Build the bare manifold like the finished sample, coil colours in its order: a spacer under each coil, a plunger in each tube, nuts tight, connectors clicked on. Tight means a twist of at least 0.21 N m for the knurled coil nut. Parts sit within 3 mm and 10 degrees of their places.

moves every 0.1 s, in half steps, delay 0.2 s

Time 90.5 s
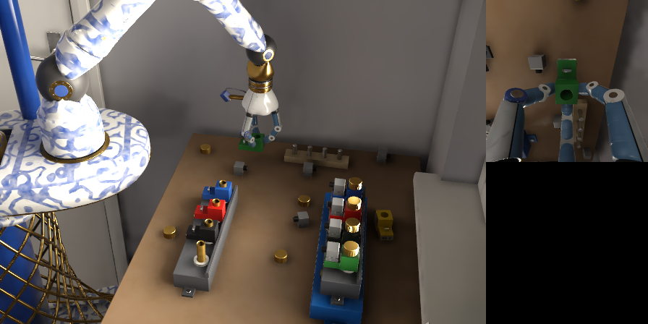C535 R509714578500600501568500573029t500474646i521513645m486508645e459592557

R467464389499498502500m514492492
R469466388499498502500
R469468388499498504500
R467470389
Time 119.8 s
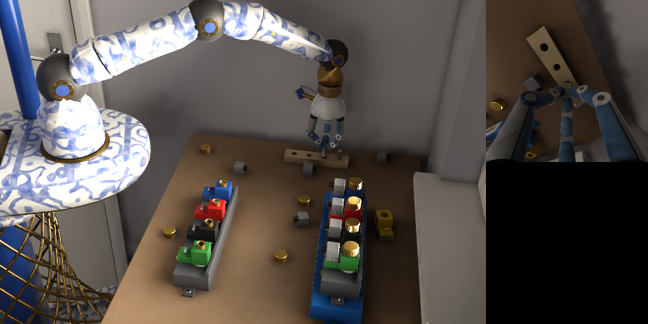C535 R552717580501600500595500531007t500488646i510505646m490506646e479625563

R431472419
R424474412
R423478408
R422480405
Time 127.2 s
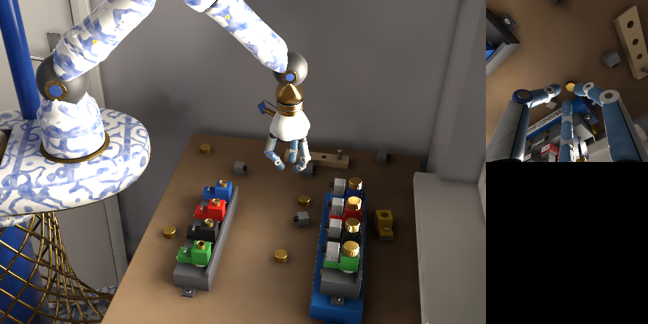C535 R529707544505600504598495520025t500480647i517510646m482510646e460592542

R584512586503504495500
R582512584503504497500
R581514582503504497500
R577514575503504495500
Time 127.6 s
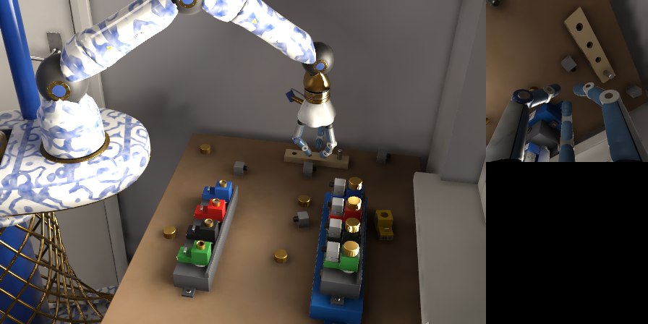C535 R547709562506600505598493517025t500480647i517510646m482510646e470605551

R560512557
R541508539
R523504519
hold
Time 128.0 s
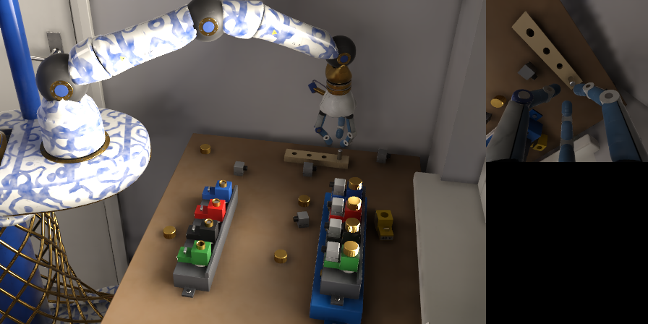C535 R561712577507600506599492515025t500480647i517510646m482510646e479623559

hold
hold
hold
R500522498
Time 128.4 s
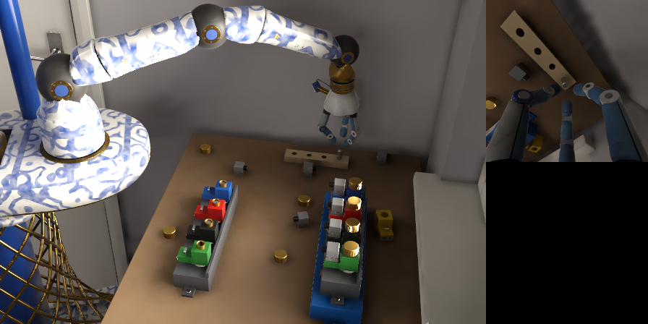C535 R562713579508599506598491515025t500480647i517510646m482510646e480628561

R500544500
R500550500
R500538500
R500520500
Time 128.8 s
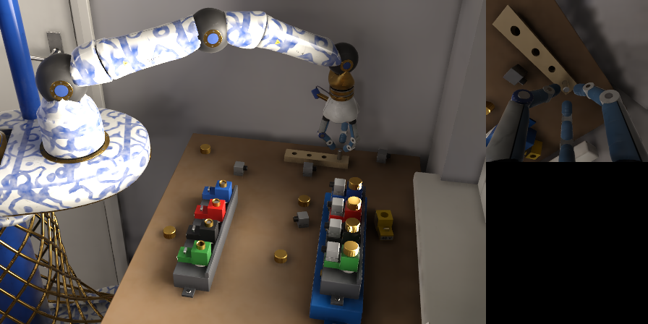C535 R563719579508599506598491515025t500480647i517510646m482510646e481630561

hold
R500500500
hold
Rt500503500i498498500m502499500
Rt500506500i496497500m504498500
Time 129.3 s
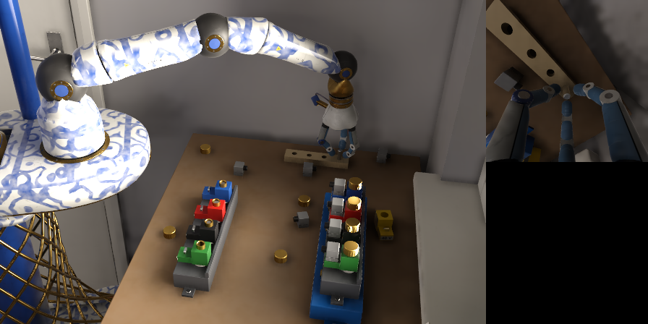C535 R563722579508599506598491515025t500480647i517510646m482510646e481633561

hold
Rt500506500i496498500m504498500
Rt500506500i496498500m504498500
Rt500506500i496498500m504498500
Rt500506500i496498500m504497500
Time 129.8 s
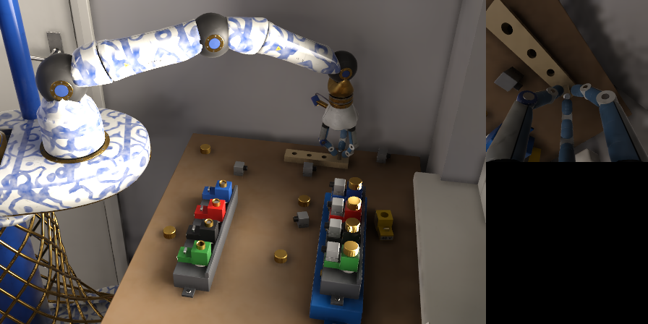C535 R563722578508599506598491515015t500486647i514508647m486508646e481633561

Rt500502499i498499499m501499499
Rt500504497i494496497m505497497
Rt500507495i490494494m510494494
R500496500t500509495i489493493m511493493
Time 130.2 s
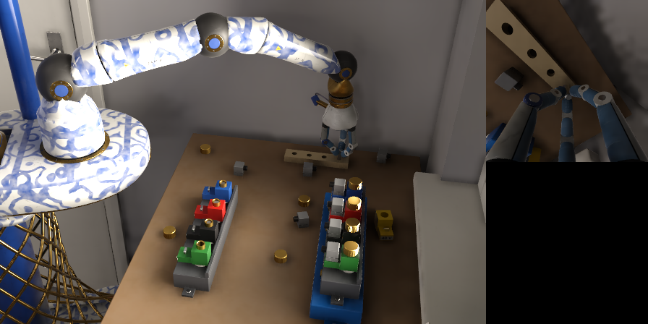C535 R563722579508599506598491515009t500490648i512507647m488507647e481633561

R500480500m511494494
R497464497i490494494
R482462478500502500500
R459468455
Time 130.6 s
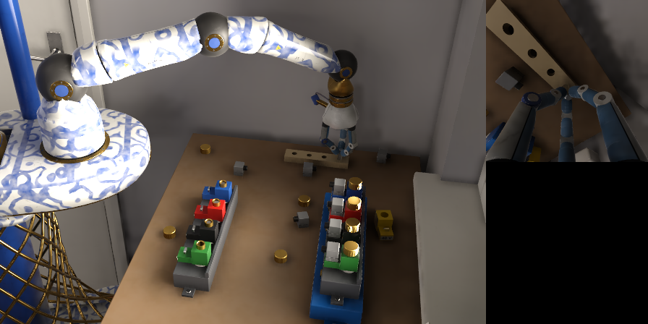C535 R563721579508599506598491515007t500491646i510506646m489506646e481632561

R438472429500502500500
R426474412
R420478405500502502500
R418480406499504502500
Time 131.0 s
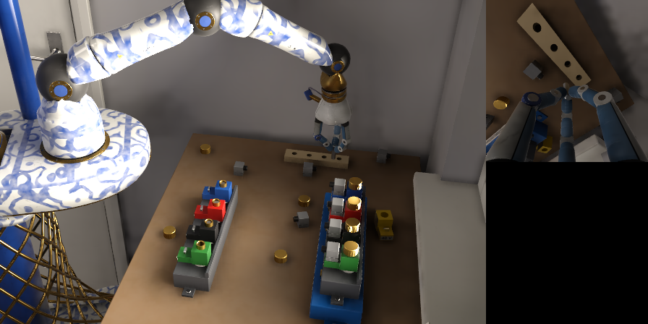C535 R555714570509599506599490514007t500491646i510506646m489506646e476616556

R417480404
R417480404
R417482404500502502500
R419484403
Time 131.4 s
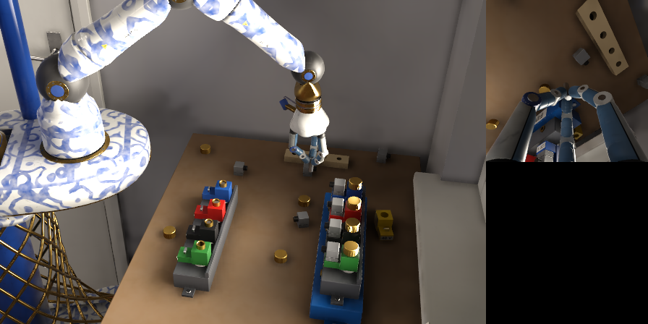C535 R538710550510599506599490512007t500491646i510506646m489506646e466599545

R419484403499502502500
R419484403499502502500
R419484403
R417484402500502502500
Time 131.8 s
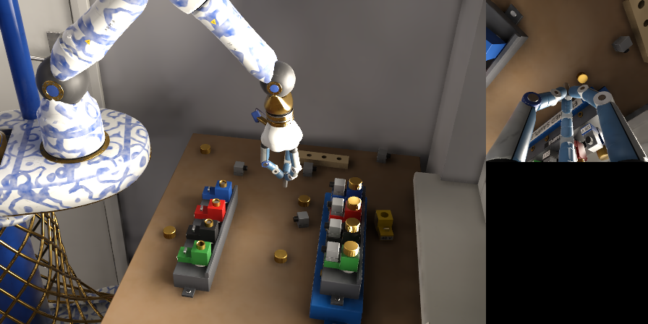C535 R521706529510599506599490511007t500491646i510506646m489506646e455588535

R419486403
R420486405499502502500
R419486403499504502500
R419484403
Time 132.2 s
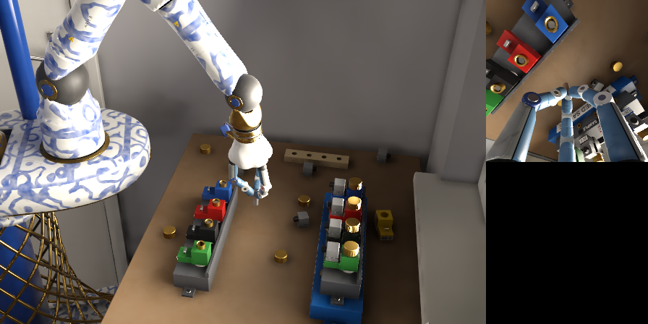C535 R503703509510599506599490509007t500491646i510506646m489506646e444582526

R420486405500502502500
R426488414500502502500
R443490432
R460492450498502500500
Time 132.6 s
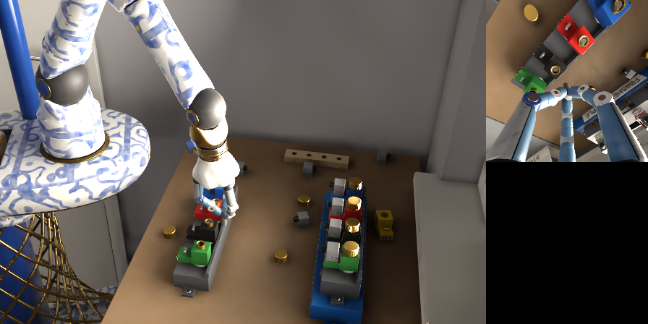C535 R486700488510599506599490507007t500491646i510506646m489506646e434579519

R479496474
hold
hold
hold
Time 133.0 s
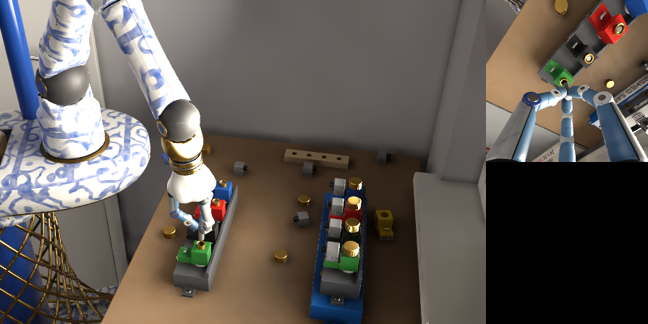C535 R477698477510599506599490506007t500491646i510506646m489506646e429578515

R500504502496500501500
R500508502t500508496i489495494m511495494
R500510502496500501500
R500512500
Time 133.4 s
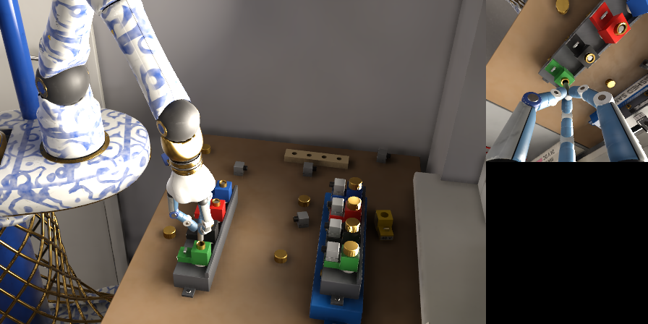C535 R476699477509599504599491506007t500491646i510506646m489506646e430578516

R500512500
R500514498
R498520499
R498522500
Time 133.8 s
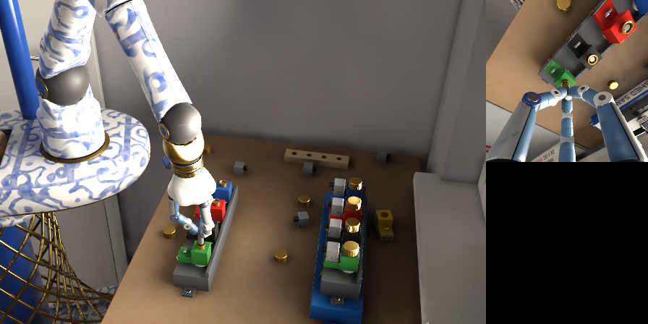C535 R477701477509600503599491506007t500491646i510506646m489506646e431579515

R500522502
R500518500
R500512500
hold
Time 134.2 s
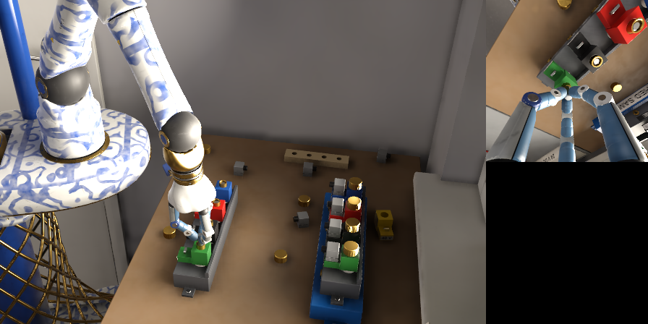C535 R476706477508600503599491506007t500491646i510506646m489506646e433581513

hold
hold
Rt500504498i495497497m506498497
Rt500501500i499500500m501500500
Rt500499500i501500500m499500500
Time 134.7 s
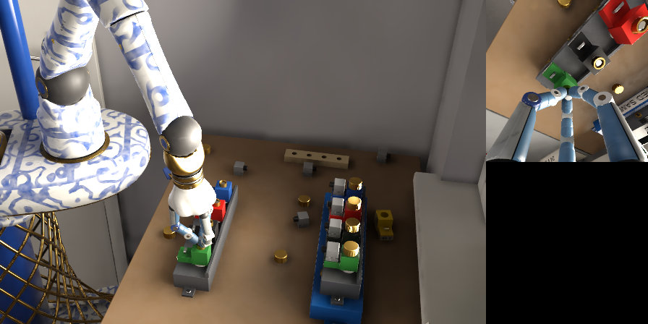C535 R476707477508600503599491506007t500491646i510506646m489506646e434582512

Rt500498500i501501500m499501500
Rt500498499i502501499m498501499
Rt500497500m498501500
Rt500491500i506503500m494503500
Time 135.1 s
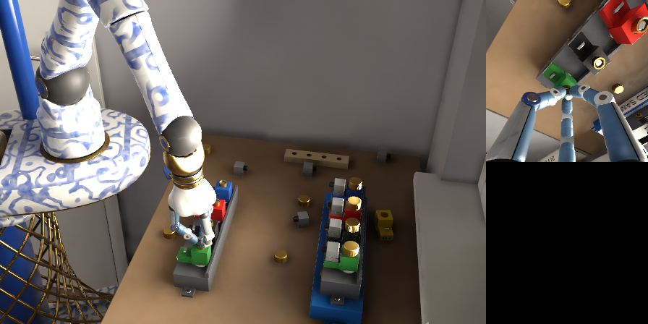C535 R476707477509600503599491506011t500489647i512507647m487507647e434582512

Ri505503500m495503500
Ri504502501m497502500
hold
hold
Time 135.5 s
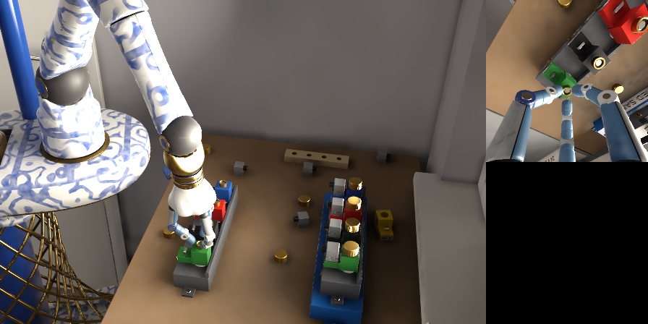C535 R476707477509600503599491506022t500482646i516509646m483510646e434582512

hold
R505490505500492500500t500494500i505503500m495503500
R514482513498480500500t500492500i506504500m494504500
R533488533496462501500
R551500553494448501500
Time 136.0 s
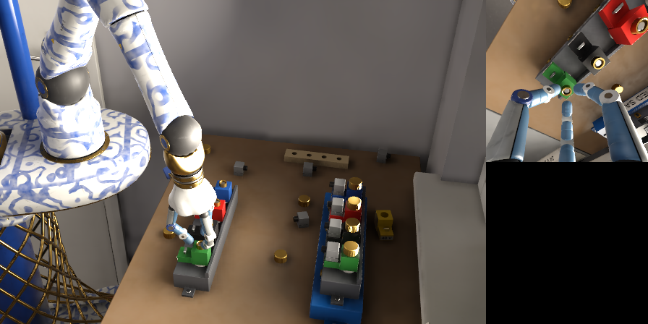C535 R477706478508600503599491509027t500479646i518510647m481511646e434581513

R566510565494442501500
R572514570495442503500
R575516574497442503500
R575518576496444501500
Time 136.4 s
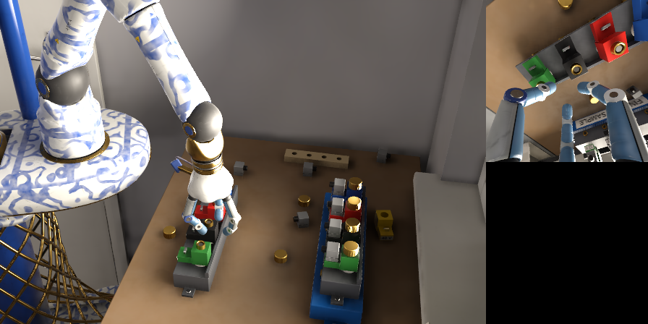C535 R487706487507600502591493541040t500472646i524514647m476514646e437582516

R573520574496446501500
R575520574496448501500
R577522575499448502500
R575522576499450502500
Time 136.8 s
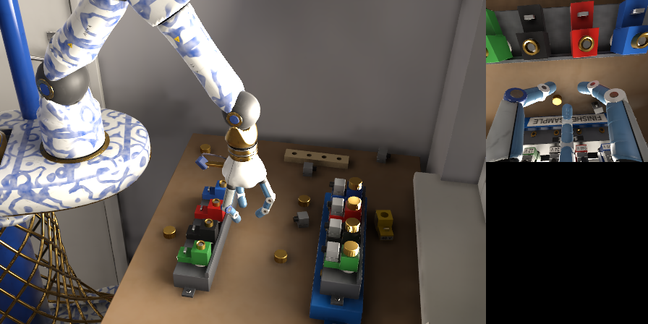C535 R502710503504600501566497575040t500472646i524514647m476514646e447587520

R575524576498452500500
R578524577498454500500
R578524577498456500500
R572522572500460500500
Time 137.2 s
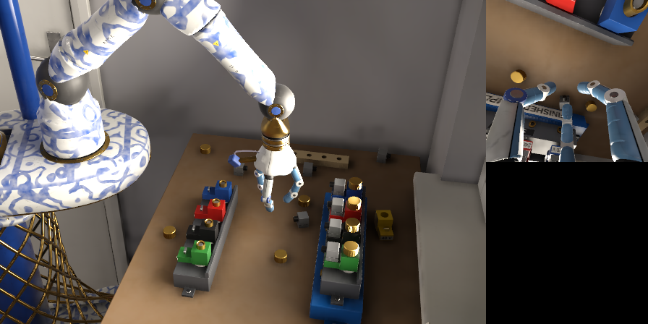C535 R519715519501600501534499594040t500472646i524514647m476514646e459595524

R559518559500470500500
R539512539500482500500
R520506520
hold
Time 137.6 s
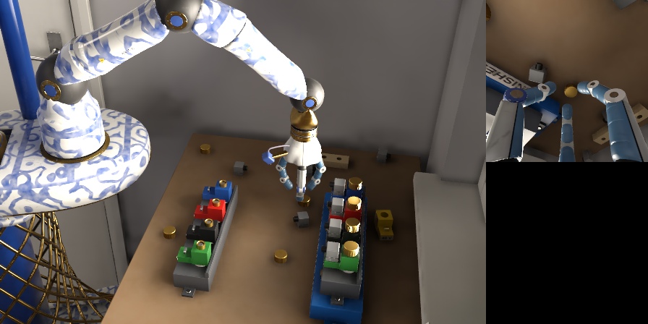C535 R534719534499600500506500600040t500472646i524514647m476514646e470606529

hold
hold
hold
R500522500
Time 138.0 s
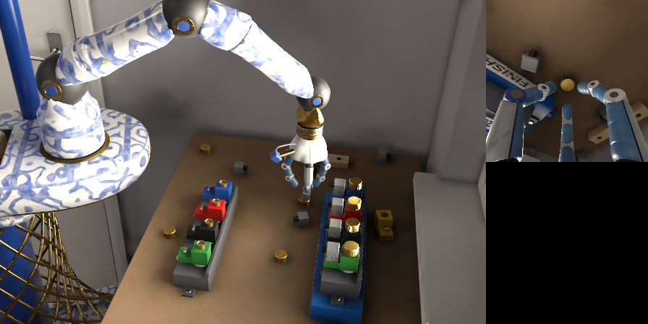C535 R536720537499600500503500600040t500472646i524514647m476514646e471608531

R499544502500500498500
R499548502
R500538502
R500522500
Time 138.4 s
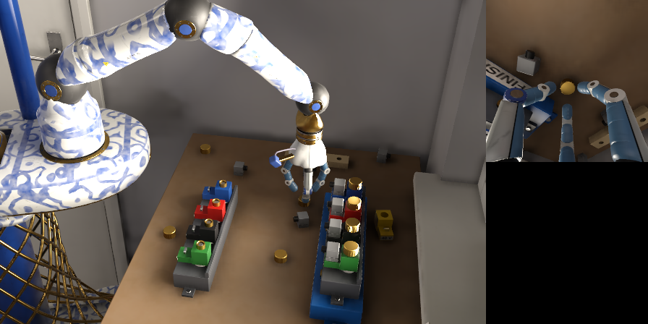C535 R536725537500600500503500600040t500472646i524514647m476514646e473611531

hold
hold
hold
Rt500502500i497498500m501499500
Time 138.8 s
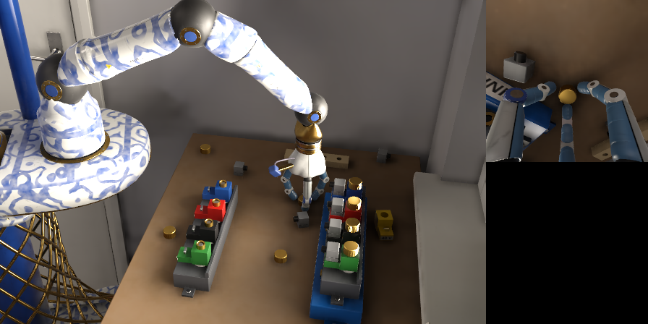C535 R536730537500600500503500600040t500472646i524514647m476514646e475614531

Rt500505500i495497500m503498500
hold
Rt500505500i495497499m503498500
Rt500505500i495497499m503498500
Rt500505500i495497500m503498500
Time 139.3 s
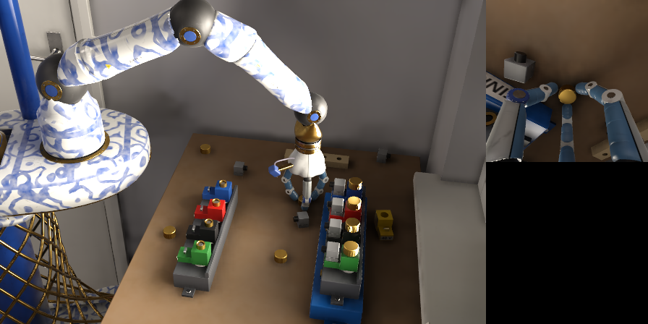C535 R536730537500600500503500600033t500476646i520512647m478513646e474614531

Rt500505500m503498500
Rt500501500i500499500m500500501
Rt500504498i494496497m505497498
Rt500508496i489493494m510494495
R500498500500498500500t500511495i486492492m514492493
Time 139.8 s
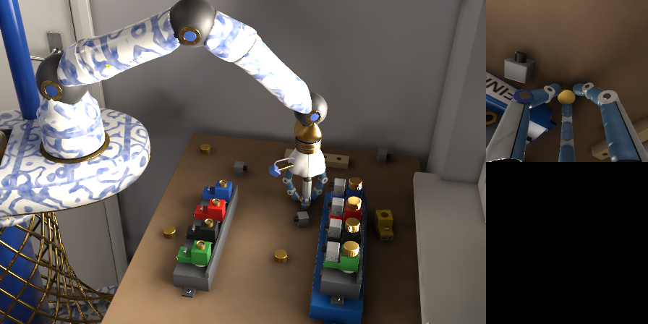C535 R536730537500600500503500600026t500480647i517510647m480512647e474614531

R498486500500492500500
R491472498500484500500t500507497i491495495m508495496
R472462495500464500500
R454458491500444500500
